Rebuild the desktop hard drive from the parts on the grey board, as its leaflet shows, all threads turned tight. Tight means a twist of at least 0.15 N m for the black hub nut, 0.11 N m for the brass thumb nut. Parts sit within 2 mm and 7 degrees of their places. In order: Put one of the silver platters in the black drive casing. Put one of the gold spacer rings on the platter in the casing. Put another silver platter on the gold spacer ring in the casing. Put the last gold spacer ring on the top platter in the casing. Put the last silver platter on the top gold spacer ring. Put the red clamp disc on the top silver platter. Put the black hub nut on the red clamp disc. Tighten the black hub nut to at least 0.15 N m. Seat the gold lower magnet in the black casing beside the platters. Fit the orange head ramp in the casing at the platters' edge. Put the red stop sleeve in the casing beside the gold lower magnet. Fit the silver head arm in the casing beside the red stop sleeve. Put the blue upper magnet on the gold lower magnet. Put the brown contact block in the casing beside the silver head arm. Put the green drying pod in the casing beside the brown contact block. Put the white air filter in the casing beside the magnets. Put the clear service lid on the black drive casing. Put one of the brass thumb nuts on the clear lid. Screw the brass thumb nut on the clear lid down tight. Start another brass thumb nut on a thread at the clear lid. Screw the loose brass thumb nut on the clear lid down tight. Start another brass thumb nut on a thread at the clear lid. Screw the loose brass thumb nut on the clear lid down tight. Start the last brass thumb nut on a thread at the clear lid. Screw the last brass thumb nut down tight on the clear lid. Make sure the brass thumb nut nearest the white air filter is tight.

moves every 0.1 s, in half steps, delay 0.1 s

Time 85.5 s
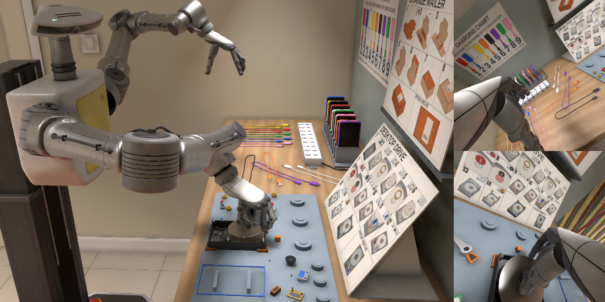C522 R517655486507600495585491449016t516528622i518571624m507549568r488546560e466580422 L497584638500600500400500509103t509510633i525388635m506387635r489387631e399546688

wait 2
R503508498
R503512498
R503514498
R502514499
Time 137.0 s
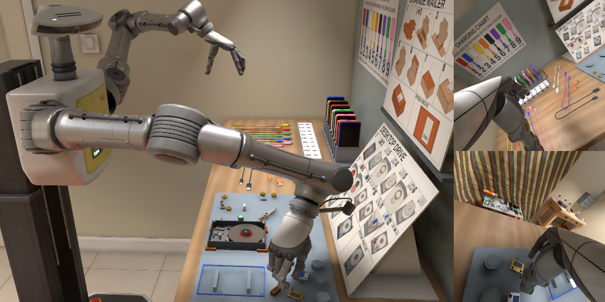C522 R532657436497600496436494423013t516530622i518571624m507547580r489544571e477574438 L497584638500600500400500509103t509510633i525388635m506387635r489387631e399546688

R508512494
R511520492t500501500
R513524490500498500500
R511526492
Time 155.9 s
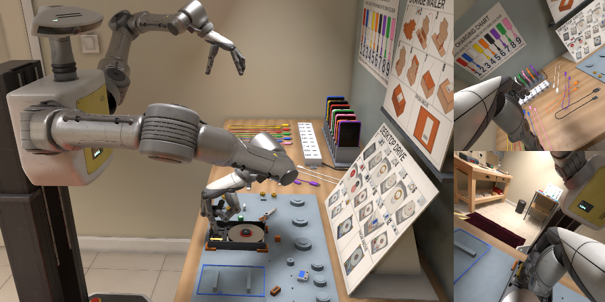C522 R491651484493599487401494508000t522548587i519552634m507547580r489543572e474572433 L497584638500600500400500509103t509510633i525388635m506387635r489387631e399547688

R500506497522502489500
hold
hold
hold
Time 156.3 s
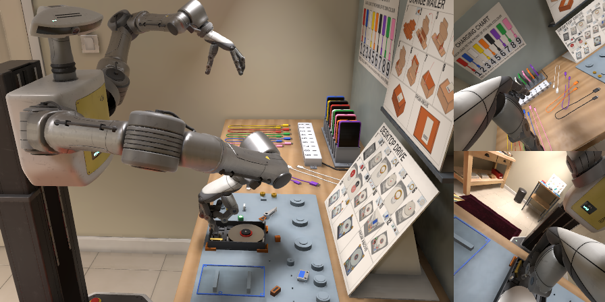C522 R491652484500600499400500509000t522548587i519552634m507547580r489543572e468572425 L496584638500600500400500509103t509510633i525388635m506387635r489387631e399546688

hold
hold
hold
hold
R502510496503500500500
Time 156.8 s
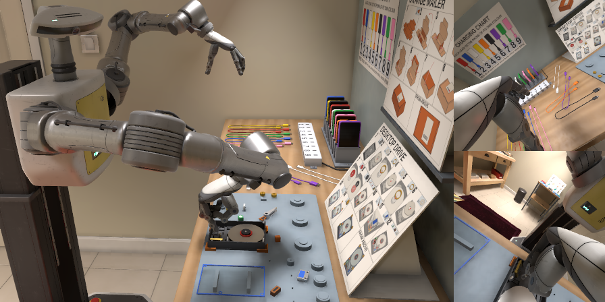C522 R491652484500600499400500509000t522548587i519552634m507547580r489543572e468572425 L496584638500600500400500509103t509510633i525388635m506387635r489387631e399546688

R502516493
R501518492
R501518492
R502514493
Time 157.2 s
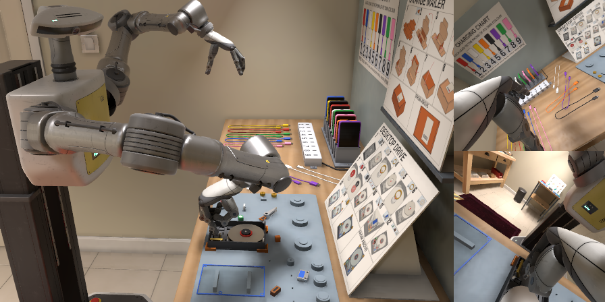C522 R491654483500600501400500509000t522548587i519552634m507547580r489543572e468573424 L497584638500600500400500509103t509510633i525388635m506387635r489387631e399546688

R504510495
R502506496i499503501
R501506494
R501506492
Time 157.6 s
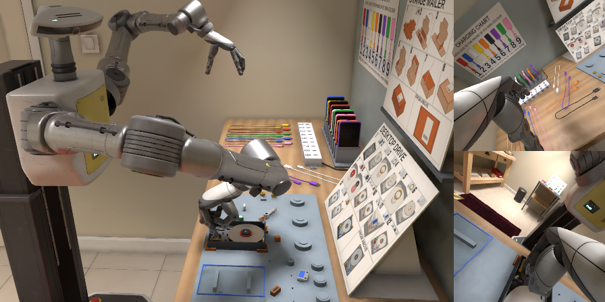C522 R491655483500600501400500509000t522548587i518552634m507547580r489543572e467574424 L496584639500600500400500509103t509510633i525388635m506387635r489387631e399546688

R501506492
R501506492i500502501
hold
R501506494i500501500
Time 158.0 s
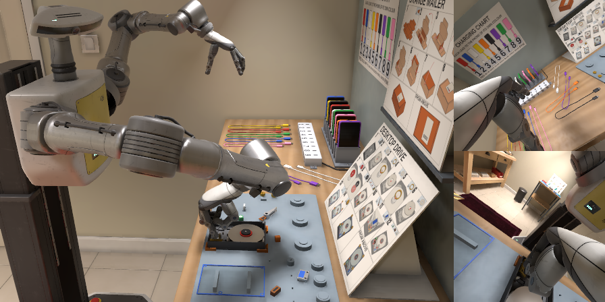C522 R491655482500600501400500509000t522548587i518553635m507547580r489543572e467574424 L496584638500600500400500509103t509510633i525388635m506387635r489387631e399547688

Ri500497499
Ri500498499
Ri500498500
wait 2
Ri500501500
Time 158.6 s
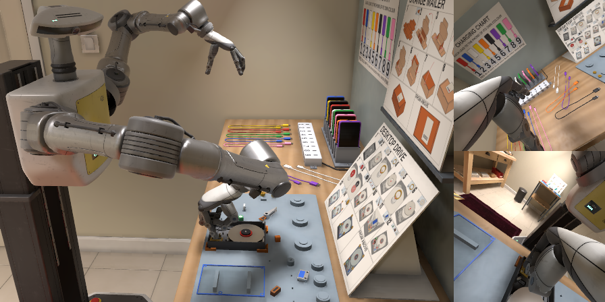C522 R491655482500600501400500509000t522548587i519551634m507547580r489543572e467574423 L497584638500600500400500509103t509510633i525388635m506387635r489387631e399546688

Ri500501500
hold
Ri500498500
Ri500497499
R502504499498500501500i500498500
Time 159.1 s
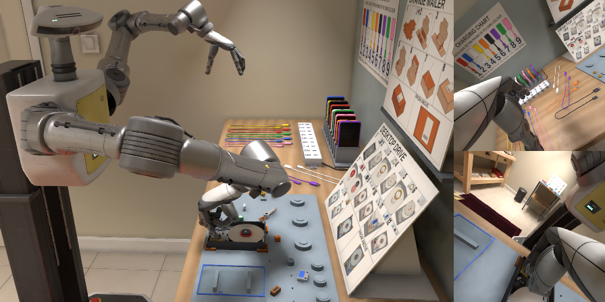C522 R491655482500600501400500509000t522548587i519552634m507547580r489543572e467574423 L497584638500600500400500509103t509510633i525388635m506387635r489387631e399546688

R503504500493500500500i500501501
R504504502488500501500i500501501
R504506505488500501500i500501500
R502508503493500500500
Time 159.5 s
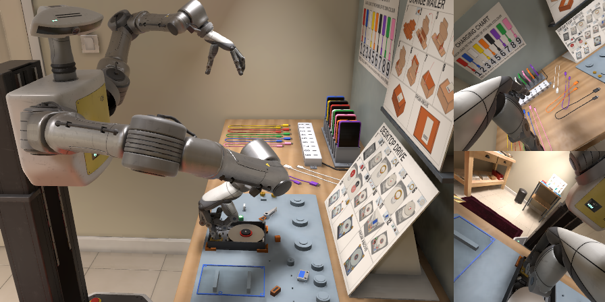C522 R491656482500600497400500509000t522548587i519551634m507547580r489543572e468574425 L496584638500600500400500509103t509510633i525388635m506387635r489387631e399546688

R502510499
R500510497
R502508499
hold
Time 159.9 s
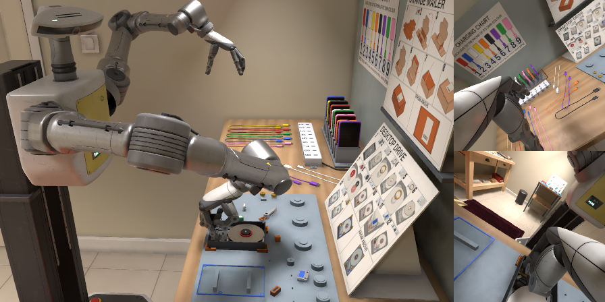C522 R491657482500600493400500509000t522548587i519551634m507547580r489543572e470574427 L497584639500600500400500509103t509510633i525388635m506387635r489387631e399546688

hold
hold
R500508497
R500512497
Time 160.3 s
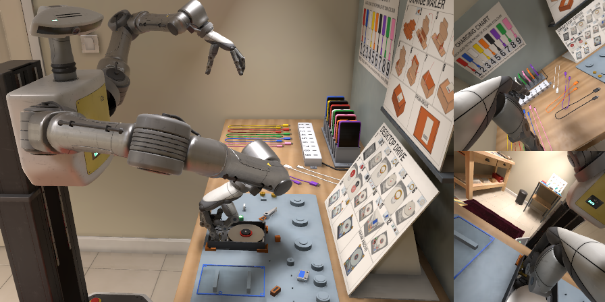C522 R491657482500600493400500509000t522548587i519552634m507547580r489543572e470574427 L497584639500600500400500509103t509510633i525388635m506387635r489387631e399546688

R503514498
R503512498i499503501
R502510499i500500501
Ri499503501
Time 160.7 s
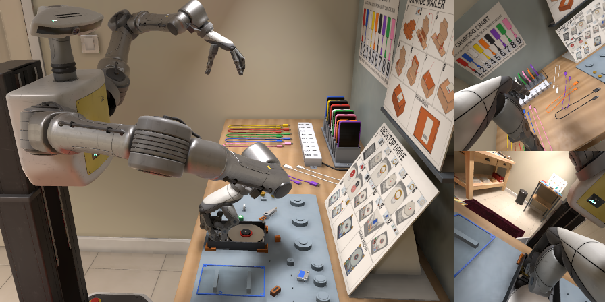C522 R491659482500600493400500509000t522548587i519552634m507547580r489543572e470576427 L497584638500600500400500509103t509510633i525388635m506387635r489387631e399546688

Ri500501501
Ri500501500
R503502498
R503496498i500499500
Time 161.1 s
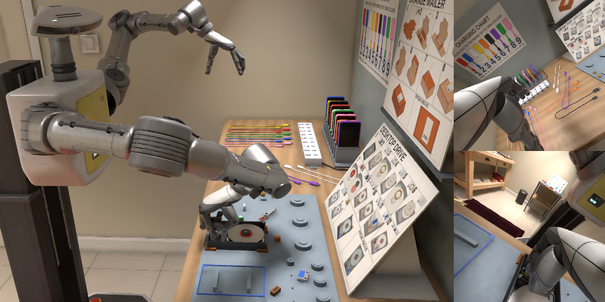C522 R491659482500600493400500509000t522548587i519551634m507547580r489543572e470576427 L496584638500600500400500509103t509510633i525388635m506387635r489387631e399546688

R503486498i499500500
R502470503506500501500i500499500
R502458506510500500500i500501500
R500460507512500499500
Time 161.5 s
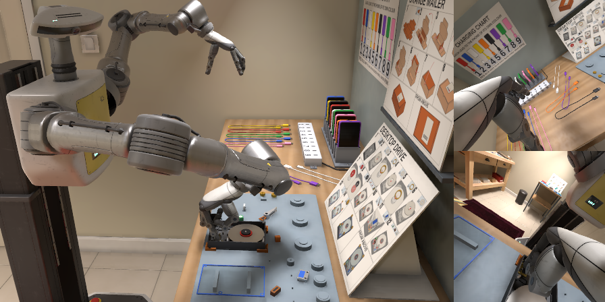C522 R491657482500600493400500509000t522548587i519551634m507547580r489543572e469574427 L497584638500600500400500509103t509510633i525388635m506387635r489387631e399547688

R501470504509500498500e496476501
R504486502506500501500
Ri500502501
hold
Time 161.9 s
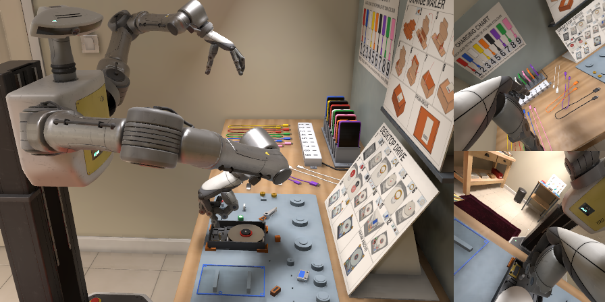C522 R491649485500600500400500509000t522547587i519549634m507547580r489543572e467570425 L496584638500600500400500509103t509510633i525388635m506387635r489387631e399547688

R500504497
hold
hold
hold
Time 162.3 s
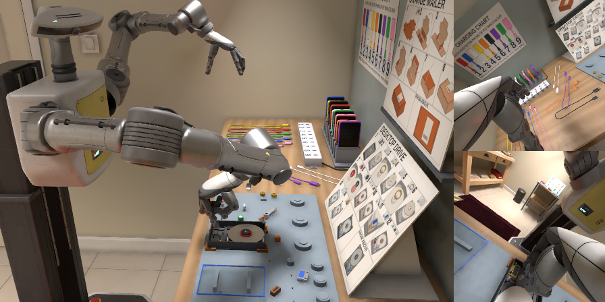C522 R491649485500600500400500509000t522548587i519551634m507547580r489543572e467570425 L497584638500600500400500509103t509510633i525388635m506387635r489387631e399547688

hold
Rt500500502i499504501
Rt498499519i497518504
Rt493481541i497535505
Rt489457544i498548501
Rt489446527i500542497
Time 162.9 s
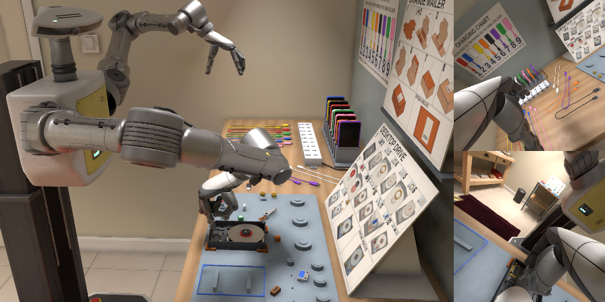C522 R491649485500600500400500509000t521548598i517560637m507547580r489543572e467570425 L497584638500600500400500509103t509510633i525388635m506387635r489387631e399547688

Rt492459507
Rt497481498i500516496
Rt499493498i500509497
hold
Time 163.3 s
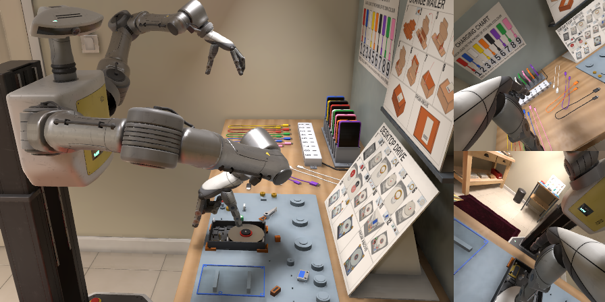C522 R491649485500600500400500509068t509492634i517606636m507547580r489543572e467570425 L497584638500600500400500509103t509510633i525388635m506387635r489387631e399547688

R506502498t501504500i500501499
R510500500500498500500t502509501i500496500
R520500500t502512501i500493500
R531502502500496500500t502511501i500495499
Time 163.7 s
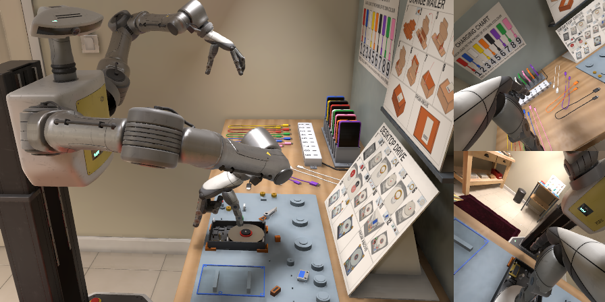C522 R491649485500600500400500509067t509493633i517605636m507547580r489543572e468570425 L496584638500600500400500509103t509510633i525388635m506387635r489387631e399547688

R541502504501494502500t502510500
R546502505500492503500t502511500i500496499
R549502506498492501500t502510500i500493500
R551504504500492500500t502510500i500490500
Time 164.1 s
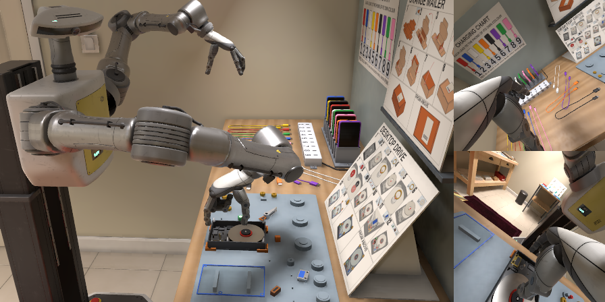C522 R499648486499600501400499505048t512508634i517597636m507547580r489543572e472572430 L497584638500600500400500509103t509510633i525388635m506387635r489387631e399547688

R550504503500490500500t502510500i500490499
R548504504500490500500t501509500i499491499
R549502506500492500500t501508500i499491500
R549502506500492500500t501507500i500490500
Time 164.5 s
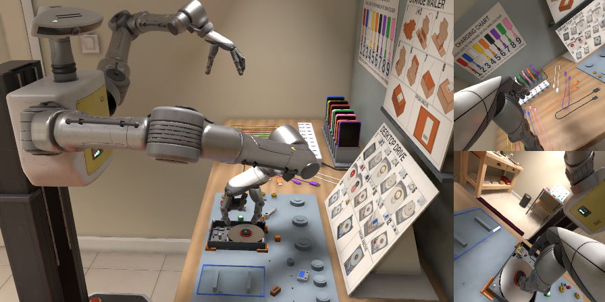C522 R507648487498600501400498500031t513519634i517586635m507547580r489543572e477574438 L497584638500600500400500509103t509510633i525388635m506387635r489387631e399547688

R550504503499492498500t501507500i500489500
R550506503497492500500
R548510504498492501500t500506498i501492498m500500499r500500499
R546514505500492500500t500499500i500499500m500500501r500500499
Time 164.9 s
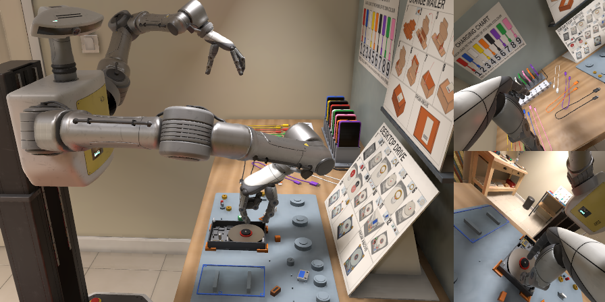C522 R518648488497600500400497494016t515528634i516574635m507547580r489543572e481576446 L497584638500600500400500509103t509510633i525388635m506387635r489387631e399547688

R544518505500492500500t500501500i500498500m500500501r501500500
R544522505499492498500t500501501m500500501r500500501
R535520504499494498500t500501500i500499500
R526516501499496498500t501513497i502488497m500500498r500500498
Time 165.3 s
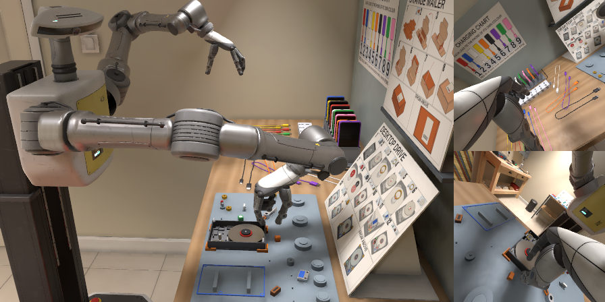C522 R527651489496600500401496488012t515530634i517571635m507547581r490543571e485581456 L497584638500600500400500509103t509510633i525388635m506387635r489387631e399547688

R514512499t500501500i500500501m499500500r500500499
Rt500501500i499500500
Rt500509498i501492498m500500498r500500499
R503502498t499498501i499501500m501500500r500500501
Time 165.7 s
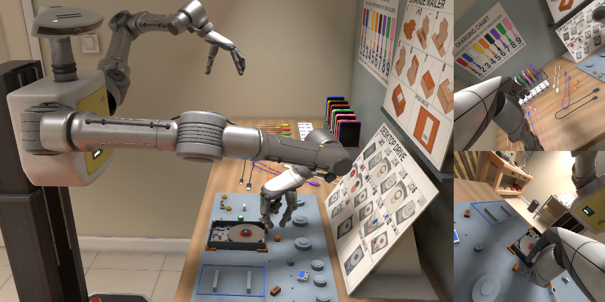C522 R530653490496600499401496486006t516535633i517568635m506547580r489543570e486584461 L497584638500600500400500509103t509510633i525388635m506387635r489387631e399547688

hold
Rm500500502
hold
hold
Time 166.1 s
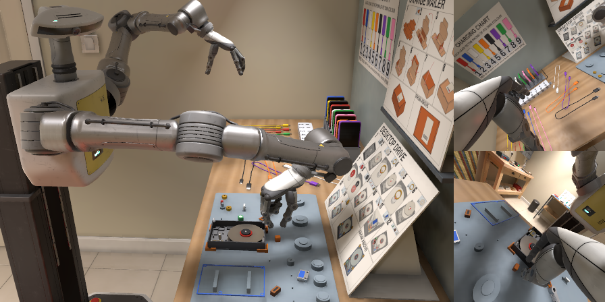C522 R530653490497600499401497486007t516534634i516568635m507547580r489543571e486583461 L497584638500600500400500509103t509510633i525388635m506387635r489387631e399547688

hold
R502508496
R504512492
R503520488501502502500
R504524485
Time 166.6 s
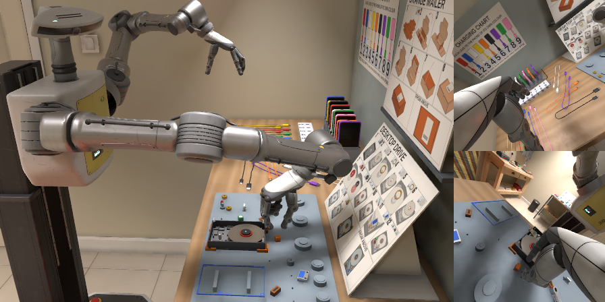C522 R530654489497600499401497486008t516533634i516568635m507547581r489543571e486584461 L496584639500600500400500509103t509510633i525388635m506387635r489387631e399547688

R502528486
R503526490
R504522495
R503516498
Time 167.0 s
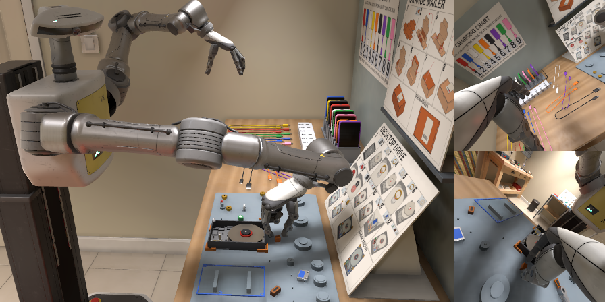C522 R531658487496600500401496487008t516533634i516568635m507547581r489543571e486587460 L497584638500600500400500509103t509510633i525388635m506387635r489387631e399547688

hold
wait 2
Rt501504500i500498501
Rt501506500i500497501
Rt501506500i501495500
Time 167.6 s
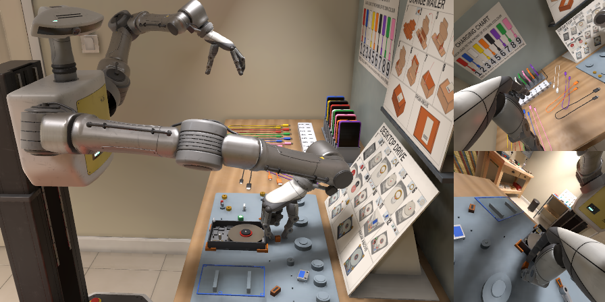C522 R531660487496600500401496487008t516533634i516568635m507547581r489543571e486588461 L497584638500600500400500509103t509510633i525388635m506387635r489387631e399547688

Rt501505500i501493500
Rt500501499i500497499
Rt501506498i501493498m500500498r500500499
Rt501510496i502490496m500500496r500500497
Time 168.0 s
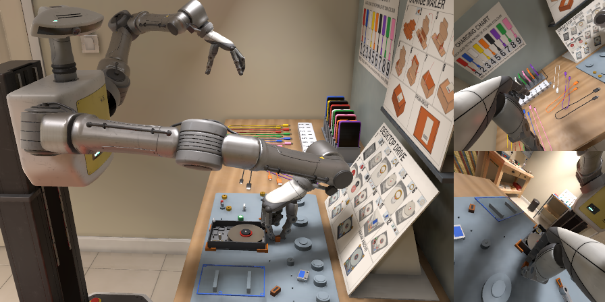C522 R531660487496600500401496487002t516537635i517565637m507547581r489543571e486588461 L496584638500600500400500509103t509510633i525388635m506387635r489387631e399547688

Rt501513496i502489496
R502502499t501512496m500500496r500500497
R502498499t501512496i501489496m500500497r500500497
R499488498500494500500t501512496m500500497r500500497
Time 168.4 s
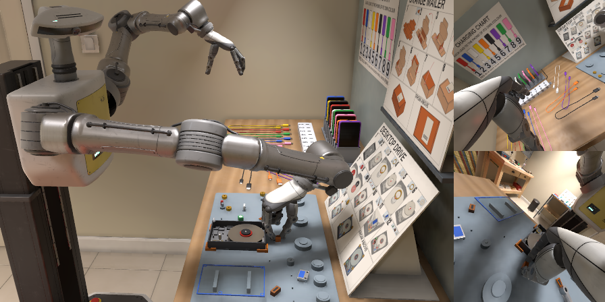C522 R531660487496600500401496487001t517538634i517563635m507547577r489543568e486588461 L497584638500600500400500509103t509510633i525388635m506387635r489387631e399547688

R496476501500480500500t501511497m500500497r500500497
R486468505500456500500
R474462512500426500500t501511497m500500497r500501497e498416511
R466466515500404500500e497398520
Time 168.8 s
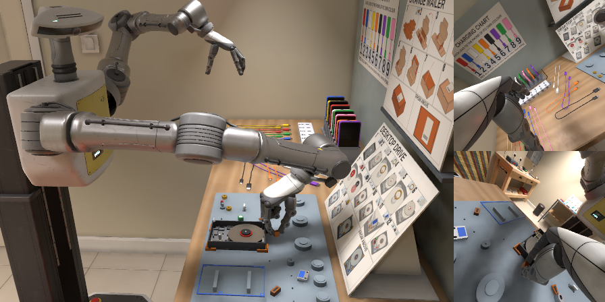C522 R529655488496600499404496473001t517538634i517563635m507547573r489543565e486583460 L497584638500600500400500509103t509510633i525388635m506387635r489387631e399547688

R460474517498392501500t501512496m500500497r500501497e492400519
R458488517498386501500e487414512
R458496517498384501500t501512496m500501497r500501498
R458500517498384501500
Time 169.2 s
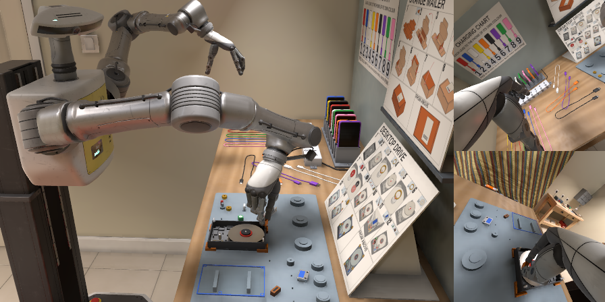C522 R521650491499600497447497415001t517538634i517563635m507548570r489545561e484563460 L496584639500600500400500509103t509510633i525388635m506387635r489387631e399546688

R458502517500384503500
R458502517501386502500t501511497r499501500e478452477
R458502517500386500500
R458502517500386500500
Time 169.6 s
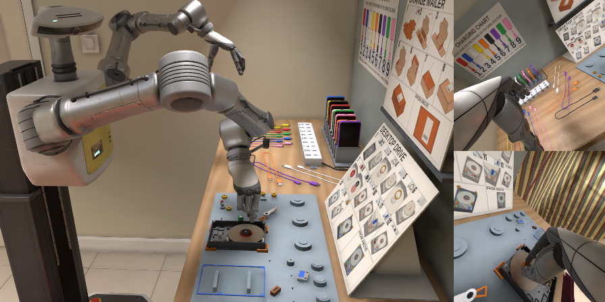C522 R512650495501600496527496404001t517539634i517564635m507548568r489546560e479552456 L497584639500600500400500509103t509510633i525388635m506387635r489387631e399547688

R458502517500386500500
R461506514500392500500
R464512512501402502500
R472518509501424502500e477488470
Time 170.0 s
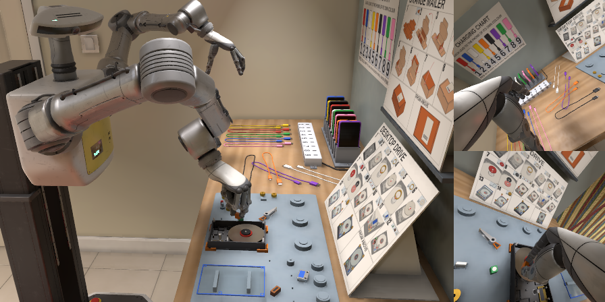C522 R504650499504600498588495453001t517538634i517563635m507548568r488546561e472545446 L496584639500600500400500509103t509510633i525388635m506387635r489387631e399547688

R484518505503454500500
R494514502503478500500
hold
hold
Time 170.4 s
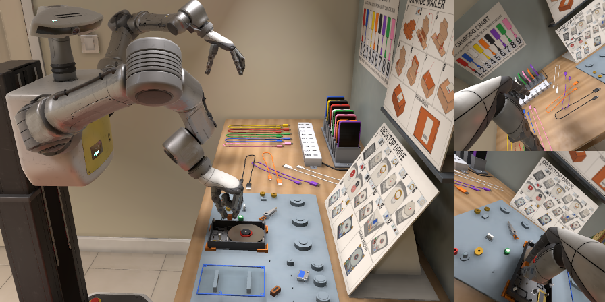C522 R499652501504600499599496489001t517538634i517563635m507548568r488546561e468544439 L496584638500600500400500509103t509510633i525388635m506387635r489387631e399547688

hold
R502504496
R502504496500500500500
hold
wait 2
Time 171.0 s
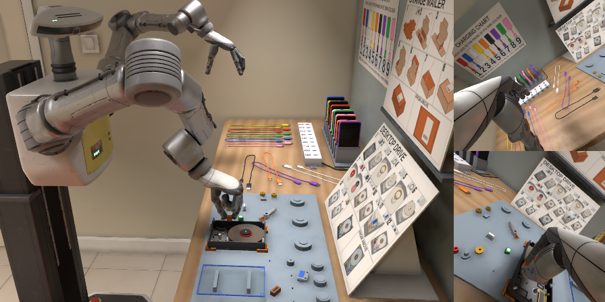C522 R499653501504600500600496491001t517538634i517563635m507548568r488546561e468544439 L497584638500600500400500509103t509510633i525388635m506387635r489387631e399547688

R503506498500502500500
R503512498500506500500t502512496
R505516496500508500500
R504518495500508500500
R502516496500506500500
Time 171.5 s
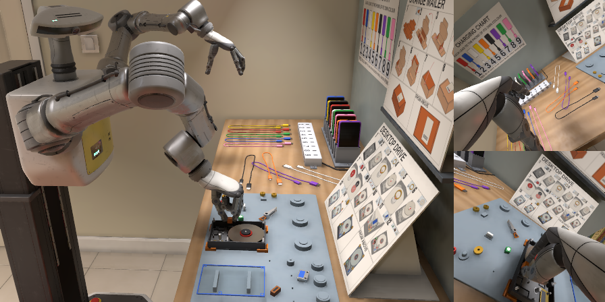C522 R499654501504600500599496488001t517539634i517564635m507548568r488546561e469546440 L496584638500600500400500509103t509510633i525388635m506387635r489387631e399547688

R503514498500504500500
hold
hold
hold
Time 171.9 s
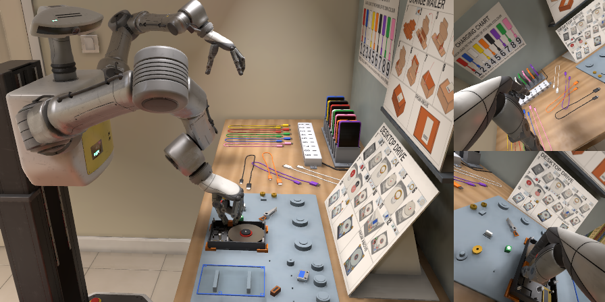C522 R500657500504600499599496485001t517539634i517564635m507548568r488546561e471548441 L496584638500600500400500509103t509510633i525388635m506387635r489387631e399547688

R500502497
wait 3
Rt501506498i501494498
Rt500501500i500499500
Rt500499500i500501500
hold
Rt500499500i500501500
Rt500499500
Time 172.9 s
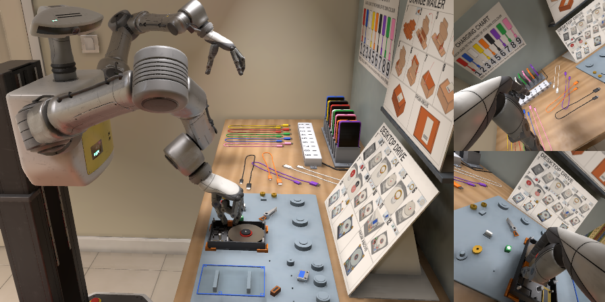C522 R499656500504600499599496484004t516537634i517565636m507548568r488546561e471548441 L497584638500600500400500509103t509510633i525388635m506387635r489387631e399547688

Rt499497500i499503500
hold
Ri500502500
Rm500500501
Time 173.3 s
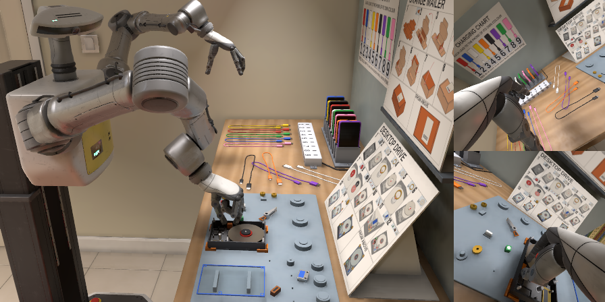C522 R499656500504600499599496485006t516535634i516567636m507548568r488546561e471548441 L497584638500600500400500509103t509510633i525388635m506387635r489387631e399547688

R500500497m500500502r500498505
R500496497t500499500m500499507r501499506
R502484496m500499505r501499506
R501470492m500499508r501499506
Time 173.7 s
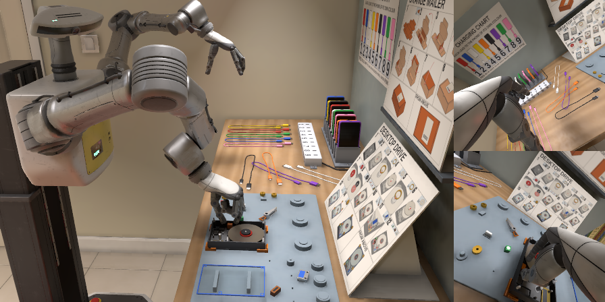C522 R499656500504600499599496484008t516534634i517569636m507548570r489545564e470547440 L497584638500600500400500509103t509510633i525388635m506387635r489387631e399547688

R500466487m500500506
R499470486m499500505r500499503
R500482487r500500502
R502492493m500500501
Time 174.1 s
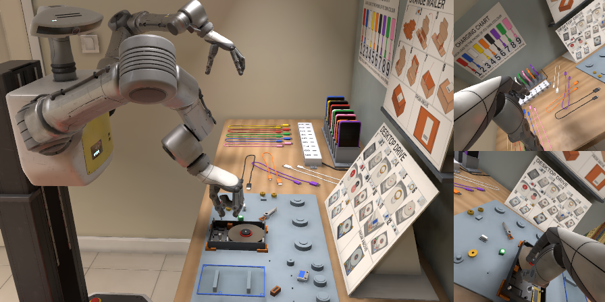C522 R499649498504600499599496485008t516533634i517569636m507547579r490544570e466542437 L496584638500600500400500509103t509510633i525388635m506387635r489387631e399547688

Rm500500501
hold
hold
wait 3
R501502504498514501500
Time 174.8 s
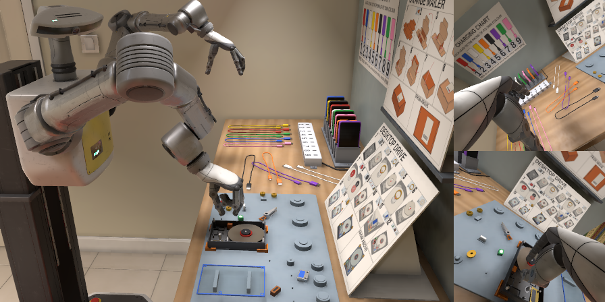C522 R499648498504600499599496484008t516533634i517569636m507547580r490544572e465541437 L496584638500600500400500509103t509510633i525388635m506387635r489387631e399547688

R499500516498532501500e536496565
R499500538495560504500e560502613
R495502556494588505500e572516646
R492502569490608507500e570534660
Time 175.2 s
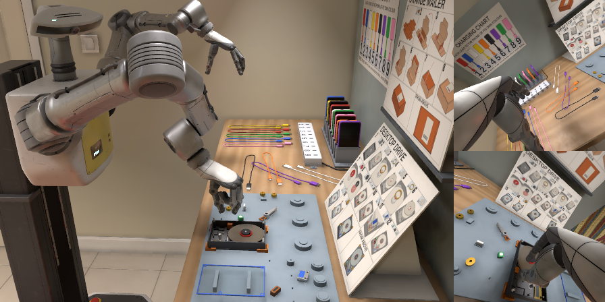C522 R498648501503600497593496463008t516533634i517569636m507547580r490544572e471542446 L496584638500600500400500509103t509510633i525388635m506387635r489387631e399546688

R490502573492618509500e557546650
R490504573493622510500
R491504572495624514500
R491508572498624514500
